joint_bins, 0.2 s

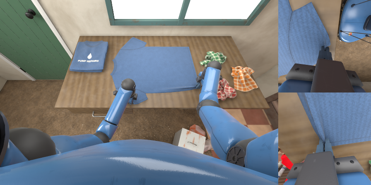R joints 22 34 54 0 -88 -115, 591 -422 815, 1 0 -100, 100 6 1, 8. L joints -21 5 97 0 -103 -78, 442 76 815, 0 0 -100, -99 16 0, 3. Torso joints 698. Base. Camera 93 3 1605, 47 2 -88, 4 -100 0

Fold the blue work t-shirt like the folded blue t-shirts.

128 127 131 128 126 128 22 128 128 129 128 127 128 7 128 128 128 128
